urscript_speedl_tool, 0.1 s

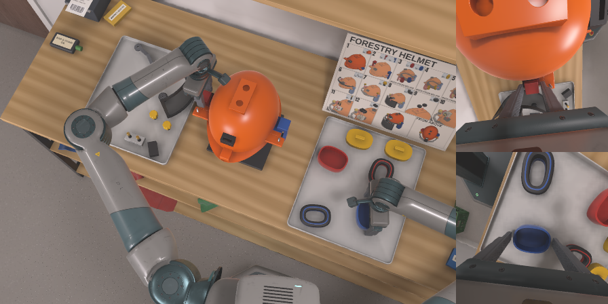R 347 1618 331, 0 100 0, 7 0 100, 110. L -153 1453 669, -1 100 0, -38 0 -92, 46. Base. Camera 1657, -5 95 32, 100 6 0

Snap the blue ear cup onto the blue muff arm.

speedl(in_tool([0.000, 0.000, 0.000, 0.00, 0.00, 0.00]), a=5) # right
rq_move(35) # right
speedl(in_tool([0.000, 0.000, 0.000, 0.00, 0.00, 0.00]), a=5) # left
rq_move(163) # left
set_base([0.000, 0.000, 0.00])
